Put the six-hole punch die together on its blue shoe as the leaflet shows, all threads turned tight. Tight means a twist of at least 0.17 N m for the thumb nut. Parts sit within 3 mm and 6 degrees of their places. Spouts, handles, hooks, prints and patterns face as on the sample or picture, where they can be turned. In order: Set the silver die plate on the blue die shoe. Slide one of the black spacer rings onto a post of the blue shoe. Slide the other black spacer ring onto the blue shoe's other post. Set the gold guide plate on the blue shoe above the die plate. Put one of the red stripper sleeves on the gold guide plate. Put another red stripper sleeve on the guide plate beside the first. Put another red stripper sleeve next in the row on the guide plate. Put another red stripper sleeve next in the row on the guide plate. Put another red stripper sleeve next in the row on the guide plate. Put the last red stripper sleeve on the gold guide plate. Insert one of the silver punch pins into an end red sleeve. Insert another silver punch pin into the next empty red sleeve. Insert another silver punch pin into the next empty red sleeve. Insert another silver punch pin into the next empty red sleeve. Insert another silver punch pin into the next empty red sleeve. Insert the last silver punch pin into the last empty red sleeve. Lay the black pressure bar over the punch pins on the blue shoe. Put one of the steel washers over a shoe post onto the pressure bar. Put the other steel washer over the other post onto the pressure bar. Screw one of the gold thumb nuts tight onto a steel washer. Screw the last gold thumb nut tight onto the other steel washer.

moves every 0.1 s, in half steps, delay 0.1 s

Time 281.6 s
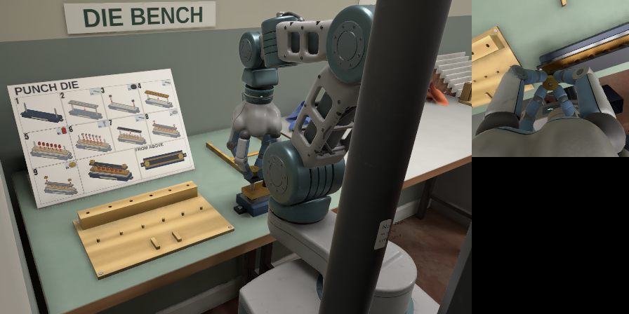C526 R513602444500600500584500446023t500479656i521500657m500521657r479500657e545521382

R501498503500486500500t500503498i494500497m500494497r506500497
R501498503500476500500t500499500i501500500m500501500r499500500
R501498503500468500500t500497500i503500500m500503500r497500500
R499498502502452501500t500497500i503500500m500503500
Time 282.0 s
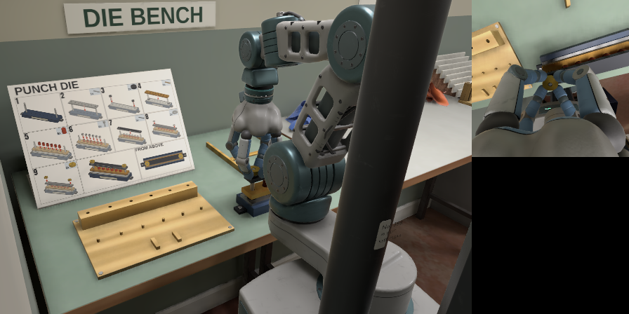C526 R513602445500600500589500454026t500477656i522500657m500522657r478500657e545521382

R500500500502434501500
R500500500500412500500t500500499
R502500501498394499500t500501500
R502500501500386500500r500500499e541498528
